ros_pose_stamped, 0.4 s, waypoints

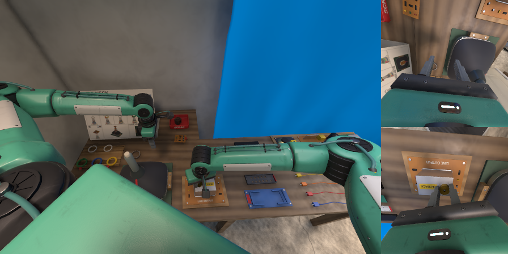R 365 119 96, 0 0 -100, -70 71 0, 24. L 414 381 188, 0 1 -100, -86 -51 -1, 52. Base. Camera 125 39 727, 61 31 -73, 46 -89 0
right_pose: {position: {x: 0.3646, y: 0.1187, z: 0.0956}, orientation: {x: -0.378, y: 0.926, z: -0.003, w: 0.000}}
right_gripper: {position: 0.0240}
left_pose: {position: {x: 0.4143, y: 0.3814, z: 0.1884}, orientation: {x: -0.868, y: 0.497, z: 0.000, w: 0.003}}
left_gripper: {position: 0.0516}
base: {forward: 0.0000, left: 0.0000, turn_left: 0.000}

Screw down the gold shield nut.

right_pose: {position: {x: 0.3655, y: 0.1195, z: 0.0948}, orientation: {x: -0.214, y: 0.977, z: -0.002, w: 0.004}}
right_gripper: {position: 0.0000}
left_pose: {position: {x: 0.4144, y: 0.3816, z: 0.1882}, orientation: {x: -0.868, y: 0.497, z: 0.000, w: 0.003}}
base: {forward: 0.0001, left: 0.0001, turn_left: 0.000}
